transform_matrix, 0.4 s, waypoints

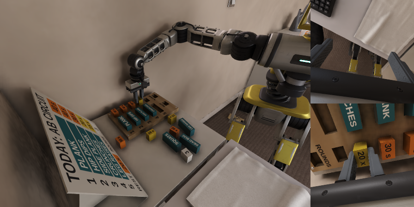R 297 -606 49, 0 0 -100, 96 -29 0, 23. L 472 133 308, 0 0 -100, 0 -100 0, 110. Base. Camera 801 -174 521, -67 -44 -60, -55 84 0
right matrix: 0.292 0.956 0.001 0.297 0.956 -0.292 -0.004 -0.606 -0.003 0.003 -1.000 0.049; gripper: 0.023
left matrix: 1.000 -0.001 0.001 0.472 -0.001 -1.000 0.000 0.133 0.001 0.000 -1.000 0.308; gripper: 0.110
base: 0.000 0.000 0.000

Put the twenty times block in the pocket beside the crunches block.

right matrix: 0.301 0.954 -0.001 0.297 0.954 -0.301 0.001 -0.606 0.001 -0.001 -1.000 0.039; gripper: 0.000
